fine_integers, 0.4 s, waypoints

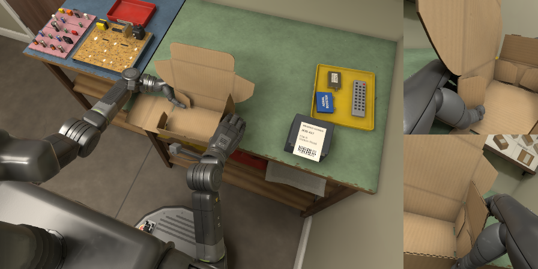R 435 -102 861, 48 15 -86, 87 -24 44, 96, tips 14 -13 123, 21 105 125, 4 106 126, -13 106 122, -28 104 102. L 538 67 801, -30 -81 -50, -71 54 -45, 31, tips 20 -24 123, 21 -69 125, 4 -71 125, -13 -66 122, -25 -69 109. Base. Camera 88 -228 1621, 37 22 -90, 36 -93 -7
43456,-10236,86066,22123,18062,7172,9600,1433,-1326,12256,2051,10475,12451,358,10574,12557,-1265,10645,12190,-2808,10432,10225,53819,6660,80095,7457,-21494,10145,3118,1987,-2356,12325,2104,-6897,12513,358,-7051,12504,-1268,-6587,12211,-2542,-6883,10894,0,0,0

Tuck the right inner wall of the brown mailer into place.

44274,-7403,85638,19894,20567,4640,9600,1492,-1175,12349,2149,10619,12430,360,10590,12555,-1262,10642,12193,-2801,10454,10238,53504,6619,79278,7648,-21374,9977,3807,1461,-1706,12454,2118,-6799,12515,362,-7030,12503,-1293,-6445,12190,-2687,-6730,10887,18,-3,-1
